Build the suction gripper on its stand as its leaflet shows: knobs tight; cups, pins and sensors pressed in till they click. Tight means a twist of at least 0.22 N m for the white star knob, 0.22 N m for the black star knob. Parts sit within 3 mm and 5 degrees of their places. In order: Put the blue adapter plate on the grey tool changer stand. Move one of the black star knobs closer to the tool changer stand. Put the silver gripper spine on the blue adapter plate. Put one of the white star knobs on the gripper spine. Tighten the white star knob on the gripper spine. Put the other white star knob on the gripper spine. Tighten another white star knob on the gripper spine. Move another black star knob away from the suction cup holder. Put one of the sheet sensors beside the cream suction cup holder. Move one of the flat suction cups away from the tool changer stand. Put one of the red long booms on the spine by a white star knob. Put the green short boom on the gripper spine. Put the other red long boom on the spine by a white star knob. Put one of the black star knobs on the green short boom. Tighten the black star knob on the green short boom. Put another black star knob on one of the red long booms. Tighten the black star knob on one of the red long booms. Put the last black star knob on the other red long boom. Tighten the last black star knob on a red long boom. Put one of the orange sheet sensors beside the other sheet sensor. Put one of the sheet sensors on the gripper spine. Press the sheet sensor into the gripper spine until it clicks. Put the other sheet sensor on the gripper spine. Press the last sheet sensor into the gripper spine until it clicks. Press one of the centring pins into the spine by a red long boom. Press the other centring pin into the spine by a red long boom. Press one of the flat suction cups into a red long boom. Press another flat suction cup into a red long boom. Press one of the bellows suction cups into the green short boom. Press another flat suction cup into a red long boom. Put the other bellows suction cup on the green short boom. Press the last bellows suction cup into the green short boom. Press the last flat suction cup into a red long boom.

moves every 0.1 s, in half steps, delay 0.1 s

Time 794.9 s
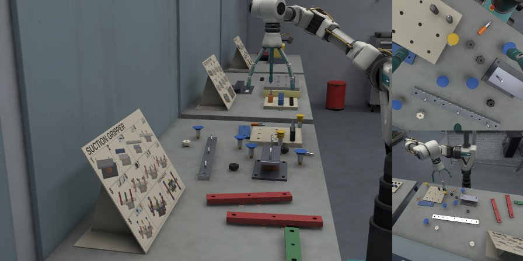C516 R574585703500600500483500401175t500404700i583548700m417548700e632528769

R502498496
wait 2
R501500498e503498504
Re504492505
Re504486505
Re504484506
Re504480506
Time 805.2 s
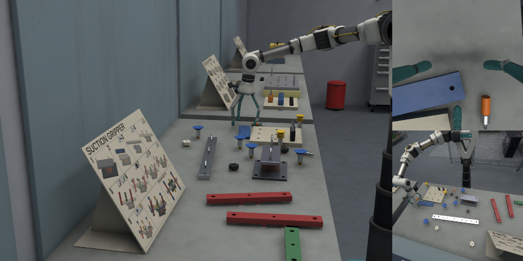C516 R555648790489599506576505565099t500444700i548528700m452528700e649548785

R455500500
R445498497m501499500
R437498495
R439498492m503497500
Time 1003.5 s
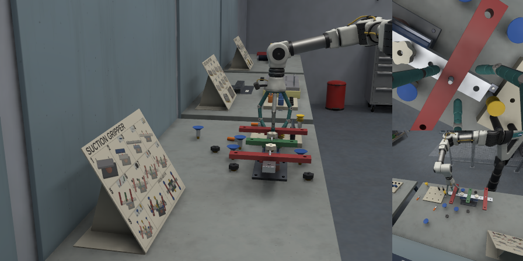C516 R575625686498600496520504598068t500460700i535520700m465521700e665533691

R502426496e504500500
R502432496
R500446496
R502468496
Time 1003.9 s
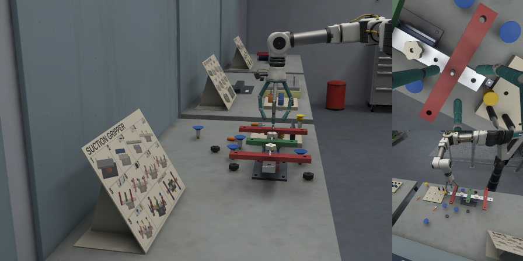C516 R575615686497600496520504598068t500460700i535520700m465521700e667532691

R501482498
hold
R501496498
hold
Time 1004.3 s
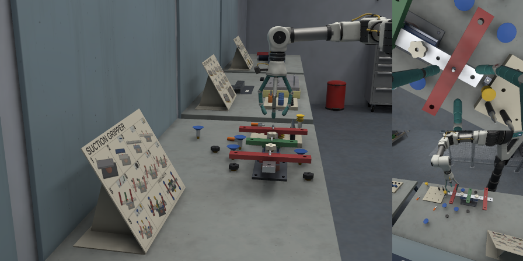C516 R575611686498600496520504598068t500460700i535520700m465521700e667532691

hold
B499499500
B497493500
B493485500
B489476500
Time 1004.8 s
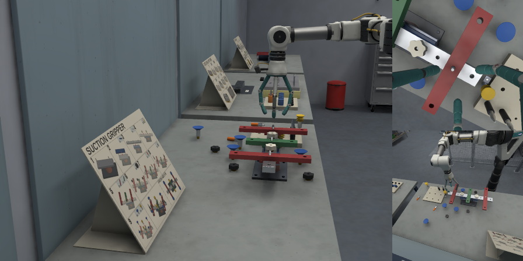C516 R576610687498600496520504598068t500460700i535520700m465521700e667532692

B485467500
B482460500
B479454500
B477450500
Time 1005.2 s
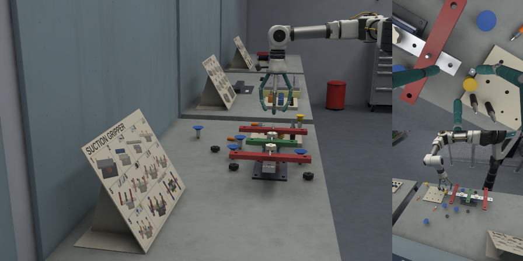C516 R578611704498600496520504598068t500460700i535520700m465521700e669532706

B475446501
B474443501
B473441500
B472440500
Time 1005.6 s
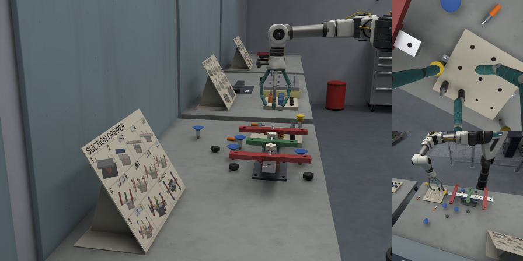C516 R583611729498600496520504598068t500460700i535520700m465521700e673532730

B472440500
B474442500
B475446500
B477450500
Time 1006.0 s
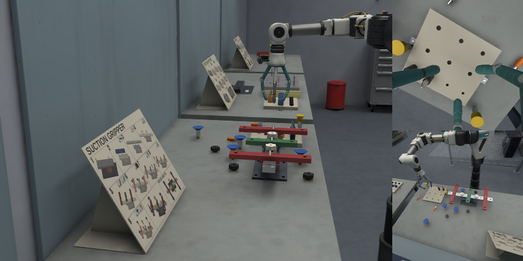C516 R587611757498600496520505598068t500460700i535520700m465521700e678532758

B479455500
B482460500
B485467500
B489475500
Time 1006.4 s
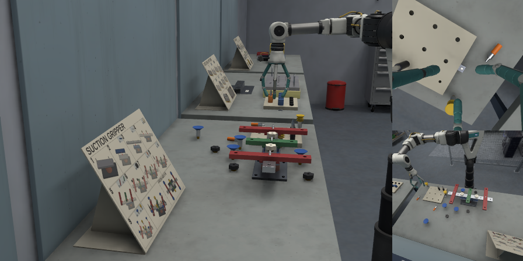C516 R591611777498600496520505598068t500460700i535520700m465521700e682532779

B493484500
B496492500
hold
hold
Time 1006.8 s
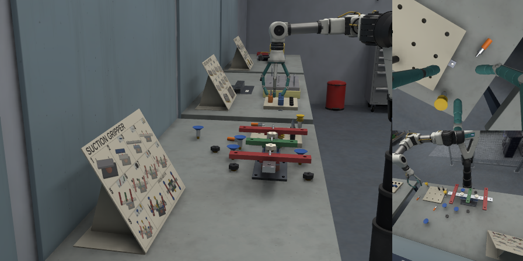C516 R592611784498600496520505598068t500460700i535520700m465521700e684532788

hold
hold
hold
hold
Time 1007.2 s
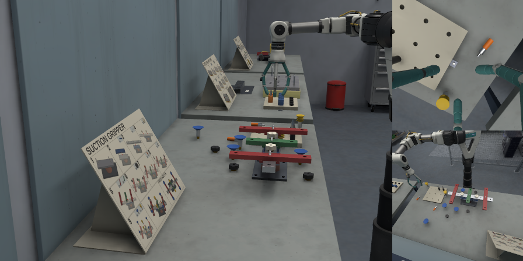C516 R592610782498600496520504598068t500460700i535520700m465521700e684532787

hold
hold
hold
R484504478500492500500t500504500i497498500m503498500
R465510455502484501500t500505500i496497500m504497500
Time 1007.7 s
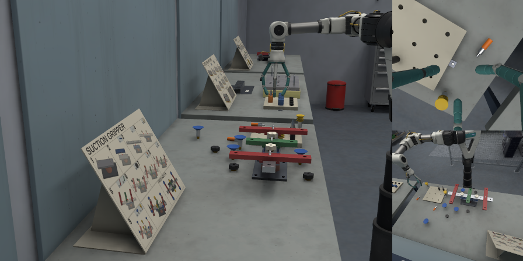C516 R592611783498600496520504598068t500460700i535520700m465521700e683532788

R441520430502474501500t500505500i496497500m504497500
R426524411502468501500t500501500i499499500m501499500
R418528402502464501500t500513497i484491496m516491496
R413528397502464501500t500502500i498499500m502499500
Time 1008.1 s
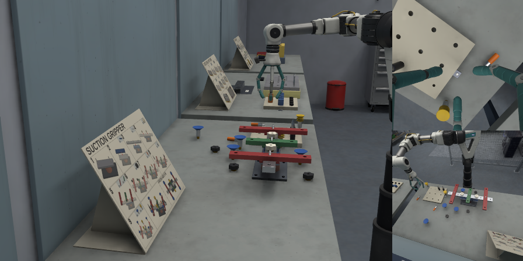C516 R584614774498600496508504600059t500465700i531518700m469518700e674532788

R412530395502462501500t500512498i486492497m514492497
R412530395502462501500t500494502i507504502m493504502
R414530396502462501500t500496501m495503501
R416528397502462501500
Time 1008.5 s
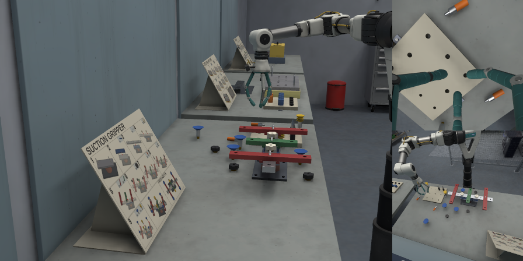C516 R569619757499600497486503599036t500474698i520512698m479512698e654532787

R414528396501462503500t500498500
R416528397501462503500
R416530397499462502500e382510449
R416528397502462501500
